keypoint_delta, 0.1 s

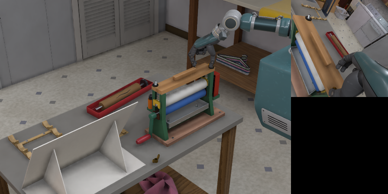R 228 851 1695, 0 100 0, -96 0 29, 52, tips 16 10 125, 24 76 126, 6 77 125, -10 40 66, -22 40 59. Base. Camera 1116, 0 51 86, 100 1 0

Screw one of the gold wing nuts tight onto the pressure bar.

R500500500482499505515499496t500511499m500500500r500500500l500500499 B500500500
